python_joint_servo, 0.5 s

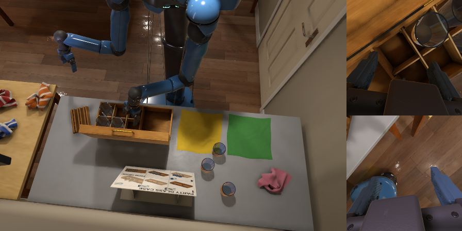R joints 59 6 111 11 -108 -41, 325 -550 1001, 24 -6 -97, -24 -97 0, 93. L joints -35 2 109 -4 -91 12, 446 -21 969, 32 -13 -94, -38 -92 0, 92. Torso joints 795. Base. Camera 797 452 2255, -35 -18 -92, -46 89 0
right.servo_j([1.034, 0.111, 1.944, 0.185, -1.879, -0.723])
right.gripper.move(0.093)
left.servo_j([-0.615, 0.038, 1.902, -0.078, -1.594, 0.205])
left.gripper.move(0.092)
torso.move(0.795)
base.move(0.000, 0.000, 0.000)

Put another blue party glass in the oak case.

right.servo_j([1.034, 0.111, 1.945, 0.185, -1.879, -0.723])
left.servo_j([-0.430, -0.161, 2.138, -0.022, -1.673, 0.054])
left.gripper.move(0.094)
base.move(0.000, 0.000, -0.001)
